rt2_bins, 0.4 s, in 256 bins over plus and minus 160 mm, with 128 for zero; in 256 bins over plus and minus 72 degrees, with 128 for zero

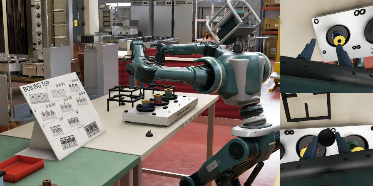R 539 102 983, 25 16 -96, 55 -83 1, 45. L 385 363 1012, 0 1 -100, 0 -100 -1, 55. Base. Camera -1155 1745 1362, 73 -66 -18, -67 -74 0

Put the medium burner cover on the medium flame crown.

0 128 128 128 128 128 128 173 128 128 128 128 128 128 127 117 176 105
